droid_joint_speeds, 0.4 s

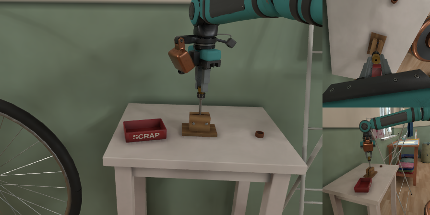R joints -38 9 89 0 81 -104, 612 425 957, 1 0 -100, -62 -78 0, 22. Camera -163 184 1214, 83 41 -38, 45 -90 1

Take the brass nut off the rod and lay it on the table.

[0.01, -0.01, 0.00, 0.02, 0.00, -1.93, 1.00]
